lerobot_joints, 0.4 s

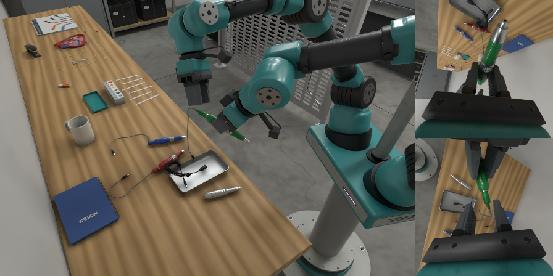R joints -25 41 58 13 78 58, 678 19 360, -5 54 -84, 57 71 42, 36. L joints -24 20 101 -9 32 -17, 629 86 327, 45 -41 -79, 67 74 1, 23. Camera 759 630 783, -12 -73 -67, -98 18 -1
{"right_j1.pos": -25.5, "right_j2.pos": 40.8, "right_j3.pos": 58.2, "right_j4.pos": 13.0, "right_j5.pos": 78.3, "right_j6.pos": 57.6, "right_grip.pos": 38, "left_j1.pos": -23.6, "left_j2.pos": 19.7, "left_j3.pos": 101.0, "left_j4.pos": -8.9, "left_j5.pos": 32.2, "left_j6.pos": -17.4, "left_grip.pos": 25}

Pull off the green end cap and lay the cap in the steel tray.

{"right_j1.pos": -25.6, "right_j2.pos": 42.7, "right_j3.pos": 59.2, "right_j4.pos": 13.2, "right_j5.pos": 75.5, "right_j6.pos": 57.1, "right_grip.pos": 38, "left_j1.pos": -23.6, "left_j2.pos": 19.7, "left_j3.pos": 101.0, "left_j4.pos": -8.9, "left_j5.pos": 32.2, "left_j6.pos": -17.4, "left_grip.pos": 2}
